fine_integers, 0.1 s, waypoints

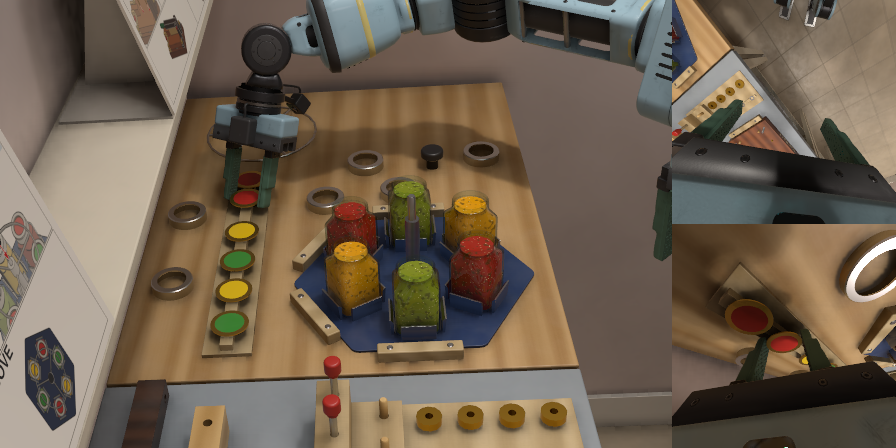R 445 -737 27, 40 14 -91, -34 94 -1, 46. L 431 -32 252, 0 0 -100, 0 100 0, 110. Base. Camera 1119 285 805, -52 -64 -57, -74 66 -6
44489,-73689,2652,-4762,26707,946,4591,43101,-3192,25200,-27,31398,-15,11000,0,0,0

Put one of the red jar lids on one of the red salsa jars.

43295,-72208,5082,-4766,26694,950,4464,43091,-3181,25208,-27,31396,-16,11000,-13,1,3
